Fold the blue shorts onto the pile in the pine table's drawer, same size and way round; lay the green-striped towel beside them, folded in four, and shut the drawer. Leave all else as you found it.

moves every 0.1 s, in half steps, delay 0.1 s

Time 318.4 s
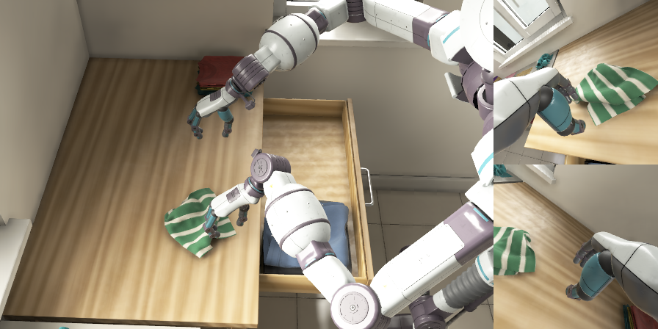C548 R473839589500600500400500500060t521518653i530598655m505599655e586767666 L486859516499600500594501534056t521480653i530404654m506404655e564814421

R499502497t500497500i500503500m500502500 L498500499t500504500i500497500m500496500
R498504487500498500500t500494500i500506500m500506500 L493498496500502500500t500507500i500493500m500493500
R495508477500496500500t500492500i500508500m500507500 L489498491t500510500i500490500m500490500
R493510471500496500500 L483498489500502500500t500508500i500492500
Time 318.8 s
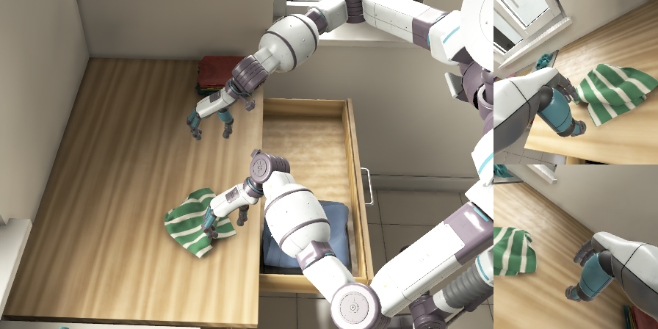C548 R473840588500600500400500499068t521514653i530602655m505603655e586767666 L485859515499600500594501534066t521485653i530399654m506399655e564814421

R492514468500496500500 L482498488500502500500
R493516464500494500500 L480498487500504500500m500498500
R492518461500494500500 L480498487
R492522461500494500500 L478500486500504500500
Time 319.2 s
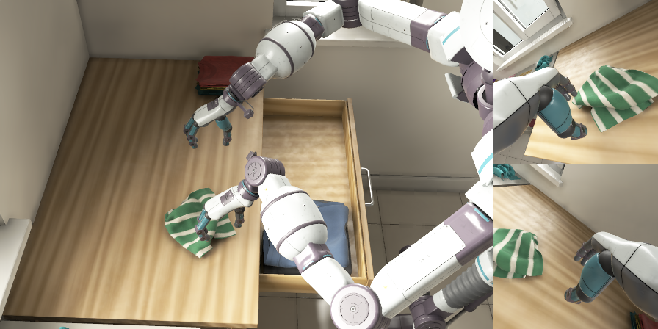C548 R472842581500600500400500496076t521510653i530606655m505606655e582769662 L481858513499600499595501532078t521491653i530393654m506393655e564813419

R492526461500494500500 L475502486
R493528459500492500500e476512478 L475504484500504500500e497488489
R492530457500492500500e474512477 L475508484500504500500e497490489
R490532460500492500500e477514476 L475510484500504500500e499492490
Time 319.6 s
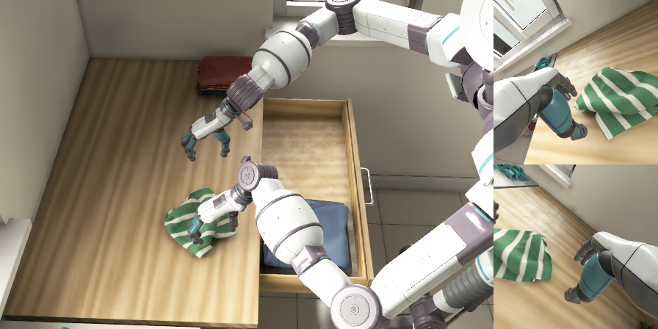C548 R470848573500600500400500491076t521510653i530606655m505606655e577772658 L477859510499600499596501529078t521491653i530393654m506393655e563811418

R493538462500494500500e480520475 L478518486500504500500
R494540465500494500500 L480520487502504501500
R495540468500492500500 L483524489502504501500
R497544473500492500500 L488528489500504500500
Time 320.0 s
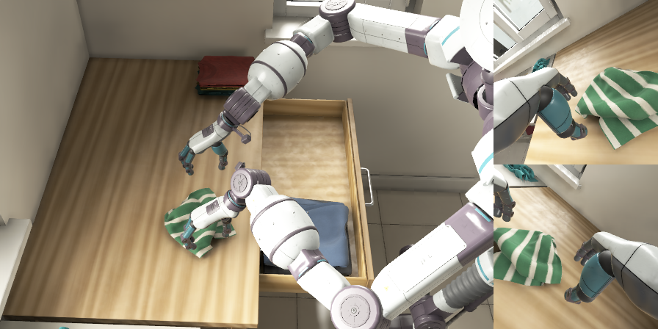C548 R469855566501600500401501486076t521510653i530606655m505606655e573776653 L472862507499600500596501527078t521491653i530393654m506393655e563810417

R497544476499494502500 L489526494500504500500
R496546482499494502500 L491526495500504500500
R497544485499494502500 L493526496500504500500
R500544488500494500500e493514487 L496526498
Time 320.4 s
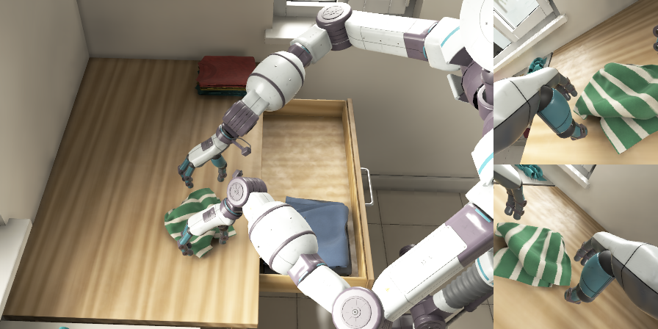C548 R468864561500600500402500481076t521510653i530606655m505606655e571781649 L470868505500600500597500524078t521491653i530393654m506393655e564811417

R500542491500494500500 L498526499502504501500
R498536495500494500500 L498522499
R499532497500496500500 L498518499499502502500
R501528498500496500500 L500516500499502502500e500500500
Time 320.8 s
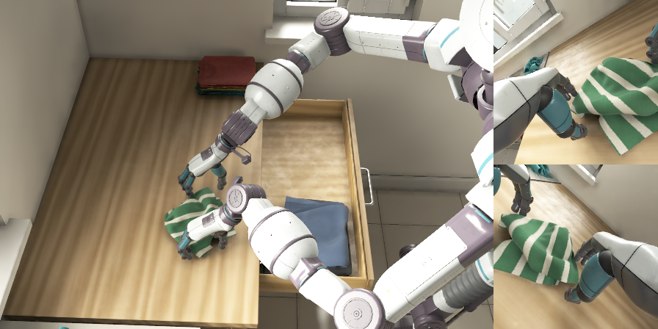C548 R468872559500600500403500477076t521510653i530606655m505606655e570784646 L469873505499600500598501522078t521491653i530393654m506393655e565813417

R502520501 L500512500
R499510502
R500502500 L500502500
hold
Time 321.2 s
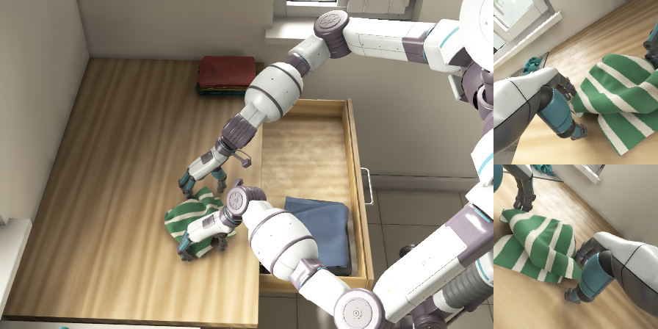C548 R468875559500600500403500476076t521510653i530606655m505606655e570785645 L469874505499600500598501521078t521491653i530393654m506393655e565813417

hold
Rt501503500i500498500m500498500 Lt500497500i500503500m500502500
Rt501505500i500495500m500495500 Lt500494500i500506500m500505500
R501500498t500506500i500495500 Lt500494500m500505500
Rt500505500i500495500m500495500 Lt500495500i500505500m500505500
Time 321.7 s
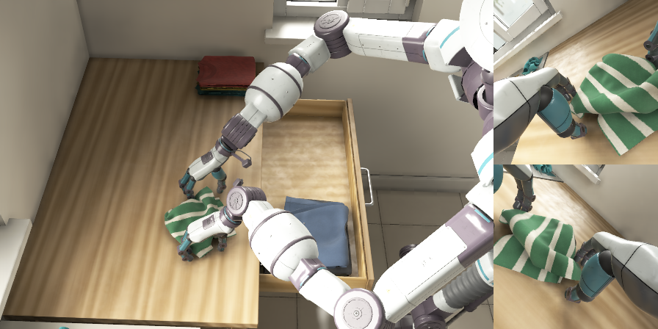C548 R468875559500600500403500476069t521513653i530603655m505603655e570786645 L469875505499600500598501521071t521487653i530397654m506396655e565813417

R499500497499500502500t500504500i500495500m500495500 Lt500496500i500505500m500505500
Rt500504500i500495500m500495500 Lt500496500i500505500m500505500
R500502500t500504500i500495500m500495500 L500502500t500496500i500505500m500505500
R500502500t500504500i500495500m500495500 Lt500496500i500505500m500505500
